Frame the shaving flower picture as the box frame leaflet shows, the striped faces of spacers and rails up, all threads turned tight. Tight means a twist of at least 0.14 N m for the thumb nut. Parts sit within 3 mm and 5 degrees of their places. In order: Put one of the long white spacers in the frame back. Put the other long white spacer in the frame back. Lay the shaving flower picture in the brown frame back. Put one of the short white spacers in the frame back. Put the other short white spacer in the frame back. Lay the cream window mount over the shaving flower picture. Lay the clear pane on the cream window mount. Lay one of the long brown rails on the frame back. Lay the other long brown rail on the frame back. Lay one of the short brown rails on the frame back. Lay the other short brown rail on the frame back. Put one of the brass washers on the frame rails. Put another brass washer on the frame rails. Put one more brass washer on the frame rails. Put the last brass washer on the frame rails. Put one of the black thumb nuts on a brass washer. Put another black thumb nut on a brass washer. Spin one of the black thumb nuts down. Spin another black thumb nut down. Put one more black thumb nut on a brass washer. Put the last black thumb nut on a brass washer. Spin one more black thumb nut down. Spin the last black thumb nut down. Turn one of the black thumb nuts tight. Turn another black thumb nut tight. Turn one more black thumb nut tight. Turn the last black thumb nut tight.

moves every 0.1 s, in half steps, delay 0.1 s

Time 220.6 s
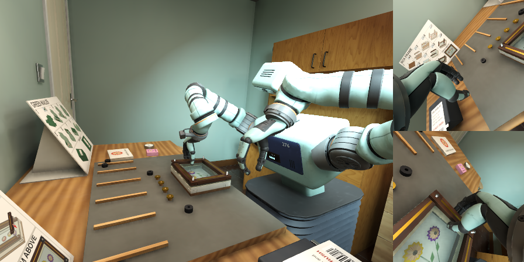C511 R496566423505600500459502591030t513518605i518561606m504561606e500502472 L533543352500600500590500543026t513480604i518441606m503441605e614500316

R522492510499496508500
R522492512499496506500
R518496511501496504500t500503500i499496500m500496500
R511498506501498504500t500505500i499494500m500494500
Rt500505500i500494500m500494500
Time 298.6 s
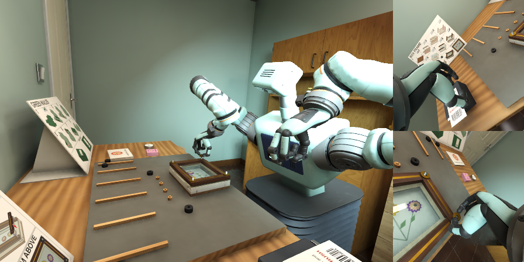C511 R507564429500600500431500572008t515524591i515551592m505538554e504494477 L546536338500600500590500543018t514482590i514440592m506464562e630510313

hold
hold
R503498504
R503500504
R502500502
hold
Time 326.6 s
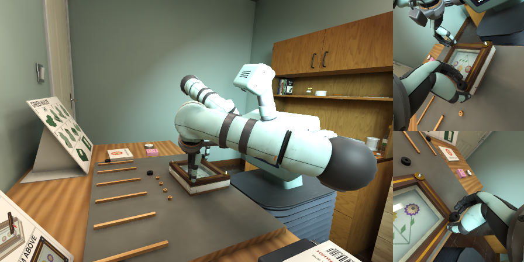C511 R508562429500600500426500568034t513516604i520563605m505563605e494492474 L500562379501600499526499403035t512484605i520437605m505437605e568530326

L501496506500480502500
hold
hold
hold
hold
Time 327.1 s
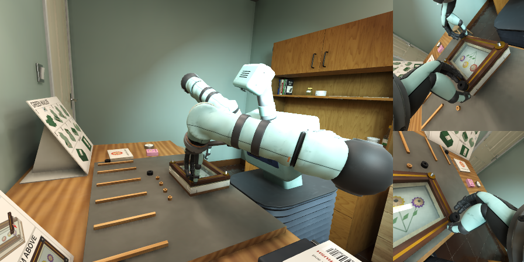C511 R507562429500600500421501561034t513516604i520563605m505563605e494492475 L500562380500600500534500406035t512484605i520437605m505437605e569530326

Rt500506500i500496500m500495500 Lt500494500i500505500m500505500
R502498502
Ri500496500m500495500 Lm500505500
Rt500505500i500496500m500495500 Lt500495500i500505500m500506500
Rt500504500i500496500m500495500 Lt500496500i500505500m500505500
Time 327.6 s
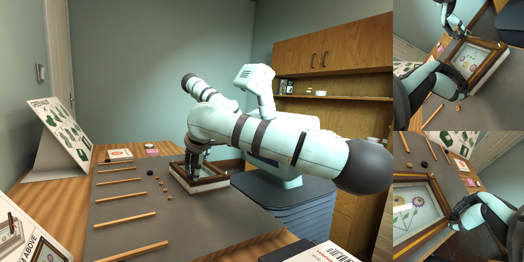C511 R508562429500600499421501562024t513522604i520559605m505558605e494492474 L500562380500600500534500406024t513479605i520442605m505443605e570530326

Rt500504500i500496500m500495500 Lt500496500i500505500m500506500
Rt500504500i500496500m500495500 Lt500496500i500505500m500506500
Rt500499500i500496500m500500499 Lt500501500i500505500m500501500
Ri500496500m500501499 Lt500497499i500501500m500502499
R502496502500506500500t500504499i500499500m500497499 L502498502500508500500t501492498i499502499m500504498
R502496502500544500500t500509498i499498499m500494499 L502498500500544500500t501487496i499503498m500506497
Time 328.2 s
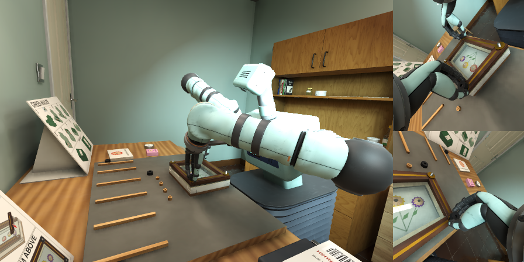C511 R508562429500600499421501562018t513524605i520554605m505555605e494492475 L500562380500600500534500406017t513477605i521448606m505447606e569530326

R500498502500586500500e484534478 L502498502500584500500t501491498m500505498
R500500502502602500500t501508498i499496499 L500498502500602500500t500491498
R500498502500604500500t501509498m500495498 L501496504500606500500i499505498m500507497
R501498504500606500500t502511497i499495499m500494498 L503496504498606500500t500490497i499506498
R501498504500606500500i499495498m500493497 L503496504498606500500t500489497
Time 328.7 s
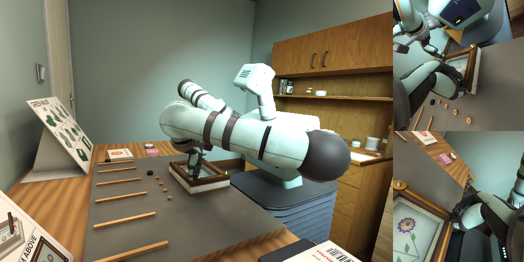C511 R508562429500600500483500599016t512526604i520554605m505553606e490500471 L500562380500600500462500408015t513475604i520447605m505447606e555527334

R502498502500604500500t502512496e449586531 L503496504500606500500t500491497i499505499
R502498502500604500500 L503496504500606500500t500492498i499504499m500505498
R501498504500606500500 L502496502500606500500t500490497m500506498
R503498504500606500500 L502496502498606500500t500489497i499505499
R503498504500606500500 L503498504498606500500m500507497
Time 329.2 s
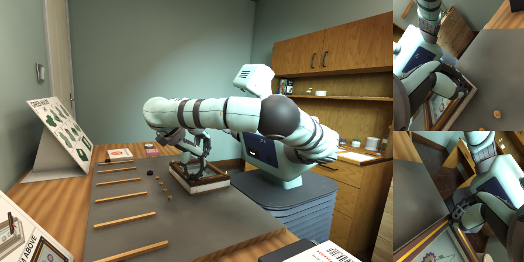C511 R508562429500600500581500558015t513526604i520553605m506553605e475527485 L499562380500600500400500493015t513475604i520447605m505447606e542508355

R502498502500606500500 L504498501500608500500
R502498502500606500500 L504496501500608500500i499506498
R502498502498606500500 L502496502500606500500
R502498502498606500500 L502498502500604500500
R504498501498598498500t501509498i500497499m499495498 L502496502500598500500t500491498i499504499m500505498
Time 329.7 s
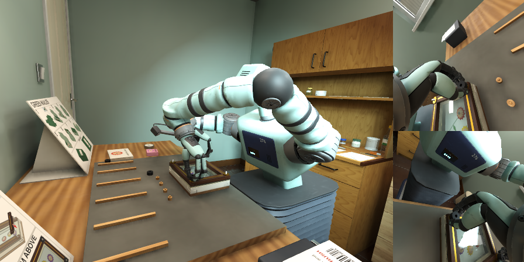C511 R507562429500600500596501471015t512526604i520553605m506553605e473539501 L499562380500600500435500576015t513475604i520447605m506447605e544497361

R504496499498560498500t500503500i500499500m500498500 L502496502500560500500t500497500i500501500m500502500
R502496500t500499500i500501500m500501500 Lt500501500i500499500m500499500
R502498500500502502500i500502500 Lt500501500i500499500m500499500
R502498500500492502500t500498500i500502500m500502500 L502498500502492500500t500502500i500498500m500498500
R502498500500454502500t500498500i500502500m500502500 L502498500500456500500t500503500i500498500m500498500
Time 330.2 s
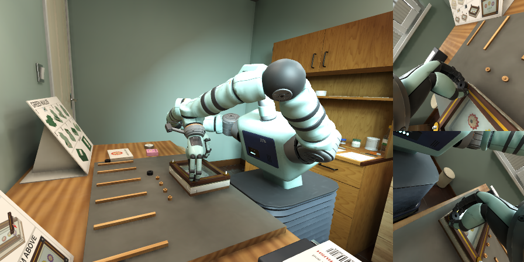C511 R507562429500600500572500431018t512524604i520555605m506555605e473542510 L500562380500600500475500597018t513476605i520446605m506446606e548494359

R502498500500414500500t500494500i500506500m500507500 L502498500500414500500t500506500i500495500m500493500
R502498500500398500500t501493500i500506500m500508499 L502498500500396500500t499507500i500493500m500492500
R504498499500394502500m500506500 L502498500500396500500e475542494
R506496499500394502500 L504498499500396502500
R506496499500394500500 L506498499500396502500
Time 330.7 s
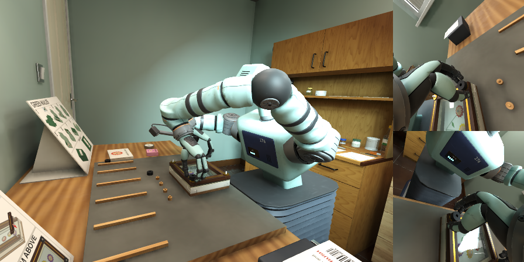C511 R507563430500600500600500508032t513517605i520562605m506563605e474533492 L499562380500600500411500546033t513483605i520438605m506438606e542502359

R504496499498394500500t500499500 L504498499500396500500
R502496500498394502500i500501500 L502498500500394500500
R502496500498394502500 L504498499500396500500
R504496499500394502500m500499500 L504498499500396500500
R504496501500394500500 L504498501500394502500
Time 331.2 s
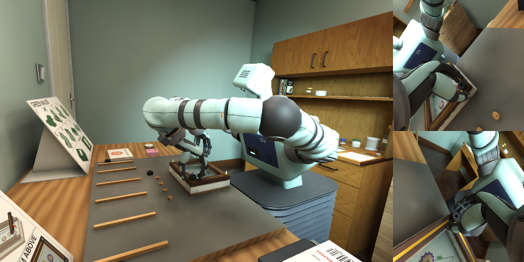C511 R507562429500600500555500584034t513516604i520562605m506563606e480516477 L499562380500600499409500458034t513484605i520438605m506437606e544516347

R503496504500394500500 L505498503500394502500
R503496504498394500500 L503496504500394500500
R502498502498394500500 L501496504500394502500
R500498502500396500500 L501498504500396502500
R501496504500402500500 L501498504502402502500
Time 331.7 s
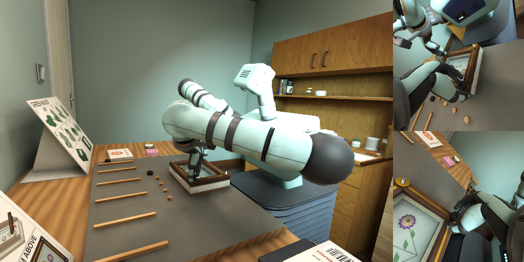C511 R508562429500600500448500586034t513516604i520563605m506562605e493494472 L500562379500600499498499400034t513484605i520438605m506437606e564530328

R503496504500440500500 L501496504502440502500
R502496502500480500500 L501496504500480502500
R498498502
hold
hold
